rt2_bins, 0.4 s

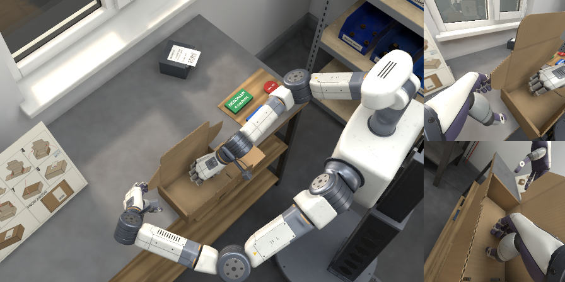R 477 254 819, 20 -5 -98, 44 90 4, 31, tips 15 24 125, 22 69 125, 4 70 125, -12 70 121, -27 72 109. L 544 453 926, -21 -53 -82, -90 43 -5, 69, tips 15 -5 125, 21 -90 125, 3 -89 125, -12 -89 121, -27 -90 109. Base. Camera 7 929 2538, 27 -41 -87, -82 -57 1

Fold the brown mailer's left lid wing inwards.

0 128 128 128 128 128 128 213 128 129 127 128 128 128 128 128 128 128 128 128 128 128 128 95 120 129 130 133 143 76 128 128 128 128 129 128 128 128 128 128 128 128 128 128 128 128 128 128
